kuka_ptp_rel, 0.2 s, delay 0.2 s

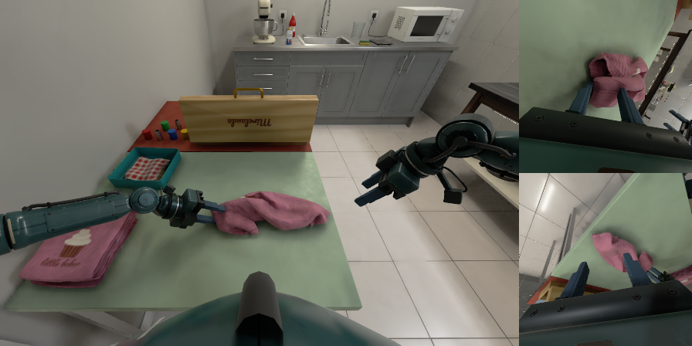R joints 82 73 -85 116 -85 65 -14, 437 -257 982, 22 36 -91, -82 57 3, 60. L joints 59 55 -90 97 109 -26 36, 475 132 836, 27 -72 -64, 22 -61 76, 44. Torso joints 416. Base. Head 0 43. Camera 112 0 1349, 73 0 -68, 0 -100 0

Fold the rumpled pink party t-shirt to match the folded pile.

L: PTP_REL {A1 0.02, A2 -0.01, A3 -0.02, A4 0.01, A5 -0.06, A6 0.01, A7 0.10}
L: GRIP(32.0)
